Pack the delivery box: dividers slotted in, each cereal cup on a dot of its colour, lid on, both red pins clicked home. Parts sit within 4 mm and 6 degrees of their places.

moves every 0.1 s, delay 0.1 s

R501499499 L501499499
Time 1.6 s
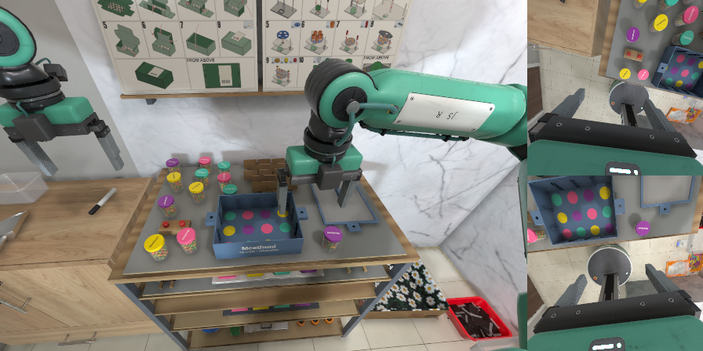C540 R525577318500600499599500515110e616537323 L415562327500600500599500514110e354522259

B500503505
B500511516
B499521531
B499530546
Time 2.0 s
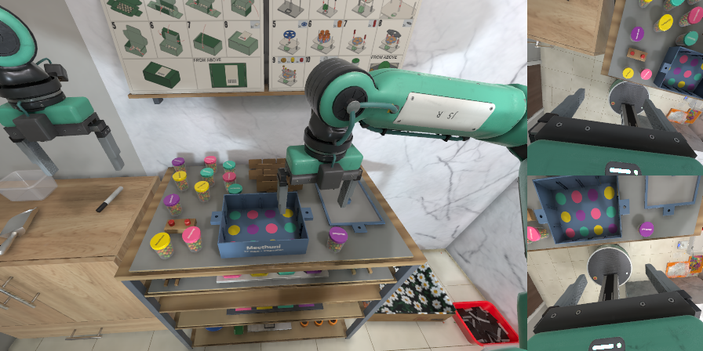C540 R524578318499600499599501515110e614537322 L415561327499600500599501514110e352522259

B498537558
R496499498 B498543565
B497545568
B497544568
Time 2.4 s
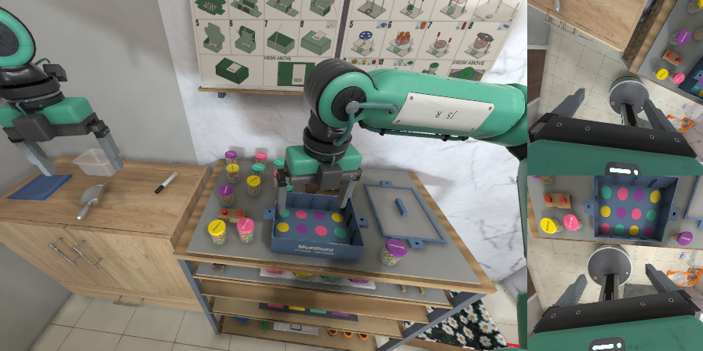C540 R525577318500600499599500515110e616537322 L415562327500600500599500514110e355522258

B497541564
B498536556
B499528545
B500519531
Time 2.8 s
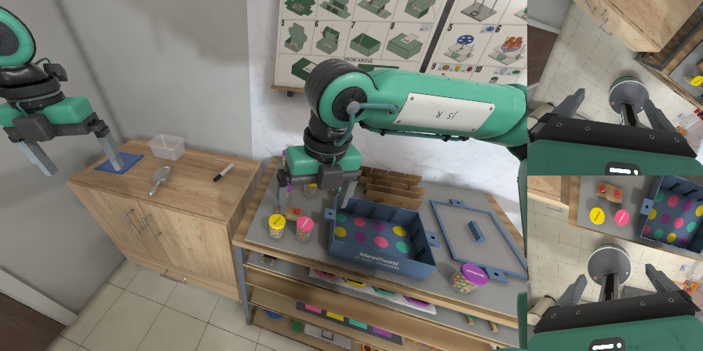C540 R525577318500600499599500515110e618537323 L415562328500600500599500514110e356522259

B500509514
hold
hold
hold
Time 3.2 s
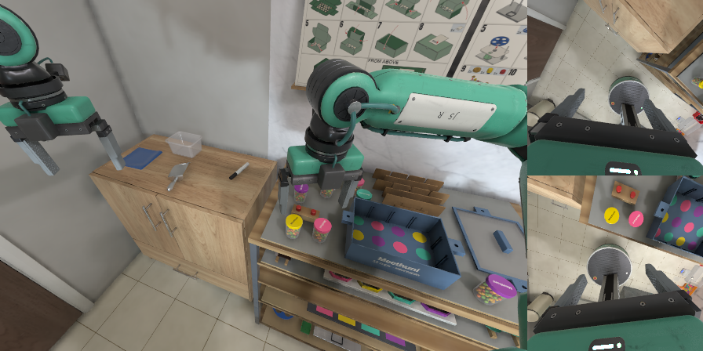C540 R525577318500600499599500515110e616537322 L415561328500600500599500514110e354522259

hold
hold
hold
hold
